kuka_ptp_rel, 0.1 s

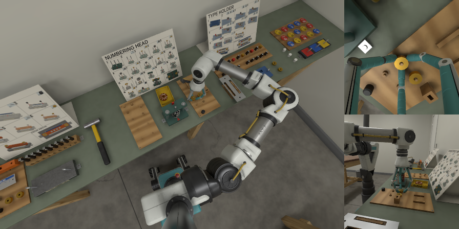R joints 118 66 -107 103 -82 89 -82, 505 -308 21, 0 1 -100, 47 -88 -1, 24, tips 0 -18 199, 16 9 199, -17 10 199. Torso joints 251. Camera 141 -29 869, 34 -12 -93, -35 -94 0

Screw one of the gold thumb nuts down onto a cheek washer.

PTP_REL {A1 0.60, A2 -0.12, A3 0.28, A4 -0.25, A5 0.45, A6 0.78, A7 -0.10}
GRIP(8.9)
